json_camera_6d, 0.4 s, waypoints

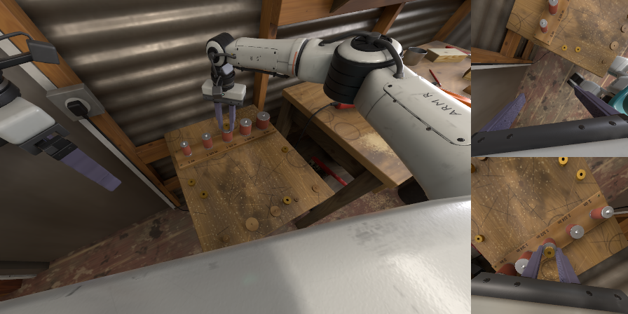R -35 -120 607, 0 57 82, -96 -23 16, 34. L -307 26 331, 0 58 82, 88 39 -27, 128. Base. Head -12 55. Camera 1274, 0 -57 -82
{"right": {"position": [-0.035, -0.120, 0.607], "rotation": [-0.276, 0.786, -0.552, -0.961, -0.226, 0.159], "gripper": 0.034}, "left": {"position": [-0.307, 0.026, 0.331], "rotation": [0.470, -0.721, 0.509, 0.882, 0.385, -0.270], "gripper": 0.128}, "base": [0.000, 0.000, 0.000], "head": [-0.209, 0.958]}

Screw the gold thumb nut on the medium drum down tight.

{"right": {"position": [-0.035, -0.121, 0.607], "rotation": [0.567, 0.674, -0.473, -0.824, 0.462, -0.328], "gripper": 0.034}, "left": {"position": [-0.307, 0.026, 0.331], "rotation": [0.470, -0.721, 0.509, 0.882, 0.385, -0.270], "gripper": 0.128}, "base": [0.000, 0.000, 0.000], "head": [-0.211, 0.958]}
